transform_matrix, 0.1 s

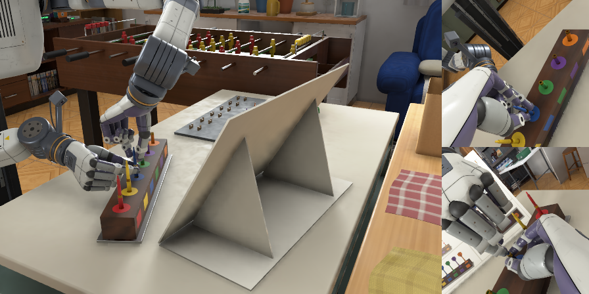R 476 81 73, 62 73 -28, 76 -64 0, 0, tips 15 37 125, 16 56 125, 7 44 64, -10 42 57, -22 41 52. L 480 85 107, 0 1 -100, 100 6 1, 3, tips 15 -33 124, 15 -61 126, 7 -42 71, -10 -40 65, -22 -39 59. Base. Camera 1098 -398 448, -58 71 -40, 78 63 0
right matrix: 0.177 0.765 0.620 0.476 0.213 -0.644 0.734 0.081 0.961 0.001 -0.277 0.073; gripper: 0.000; thumb: 0.015 0.037 0.125; index: 0.016 0.056 0.125; middle: 0.007 0.044 0.064; ring: -0.010 0.042 0.057; little: -0.022 0.041 0.052
left matrix: -0.063 0.998 0.005 0.480 0.998 0.063 0.008 0.085 0.007 0.005 -1.000 0.107; gripper: 0.003; thumb: 0.015 -0.033 0.124; index: 0.015 -0.061 0.126; middle: 0.007 -0.042 0.071; ring: -0.010 -0.040 0.065; little: -0.022 -0.039 0.059
base: 0.000 0.000 0.000

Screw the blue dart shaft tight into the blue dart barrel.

right matrix: 0.177 0.765 0.620 0.475 0.213 -0.645 0.734 0.082 0.961 0.002 -0.276 0.073; thumb: 0.016 0.044 0.122; index: 0.017 0.049 0.123; ring: -0.011 0.043 0.057; little: -0.021 0.041 0.053
left matrix: -0.539 0.842 0.006 0.480 0.842 0.539 0.003 0.085 -0.001 0.007 -1.000 0.107; middle: 0.007 -0.043 0.073; ring: -0.010 -0.040 0.066
